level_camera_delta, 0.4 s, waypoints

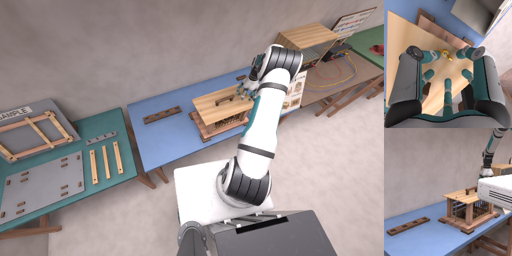R 369 773 704, -1 100 0, -3 0 -100, 65, tips 0 -38 146, 38 -12 147, 24 33 147, -24 34 147, -39 -13 146. Base. Camera 1004, 0 87 50, 100 0 0

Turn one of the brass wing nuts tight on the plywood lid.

R498491504500500500502t500497501i500500500m500499500r500500500l500500500 B500500500
